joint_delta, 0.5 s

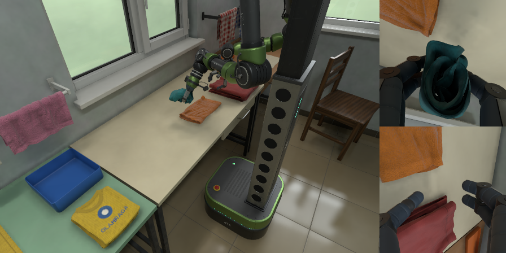R joints -25 -23 102 2 -82 25, 349 -130 286, 59 0 -81, 81 -1 59, 55, tips 0 -37 145, 12 35 146, -12 35 146. L joints -28 -24 111 -38 -95 -38, 350 185 343, 42 -1 -91, -25 96 -12, 22, tips 0 20 146, 12 -20 147, -12 -19 146. Torso joints 842. Base. Camera -280 1032 979, 46 -64 -62, -82 -57 -3

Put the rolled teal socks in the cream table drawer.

R500500500500500500501t500500500i500500500m500500500 L501499500500501500499t500500500i500500500m500500500 B488496500
